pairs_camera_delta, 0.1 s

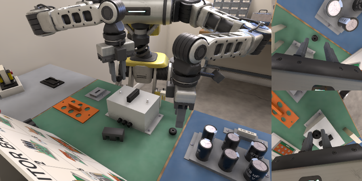R -60 -47 566, 2 84 55, 86 -29 41, 25. L 129 79 482, 3 84 54, -18 53 -83, 46. Base. Camera 408, -2 -84 -54

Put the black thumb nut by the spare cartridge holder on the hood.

R: position x=+3 y=+7 z=-9 rotation rx=-0.5 ry=+0.1 rz=+0.1 grip=-25 | L: position x=+0 y=+0 z=+0 | base forward=+0 left=+0 turn_left=+0.0
